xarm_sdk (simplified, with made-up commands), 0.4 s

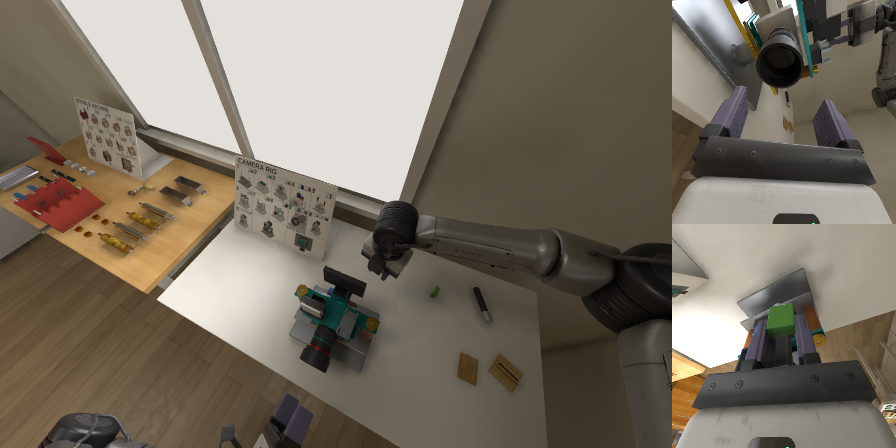R 492 -58 273, 0 0 -100, -52 -85 0, 27. L 191 94 139, 94 -34 -4, -14 -48 87, 82. Base. Camera 233 12 779, 59 9 -80, 16 -99 0
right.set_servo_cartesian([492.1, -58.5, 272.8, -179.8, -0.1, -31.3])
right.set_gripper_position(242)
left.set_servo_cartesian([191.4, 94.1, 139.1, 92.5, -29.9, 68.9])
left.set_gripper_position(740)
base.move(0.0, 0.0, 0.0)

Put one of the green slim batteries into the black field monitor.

right.set_servo_cartesian([449.2, 1.2, 346.2, -180.1, 0.1, -21.1])
right.set_gripper_position(0)
left.set_servo_cartesian([191.1, 94.2, 139.5, 92.6, -29.9, 68.9])
base.move(-0.2, 0.1, 0.0)
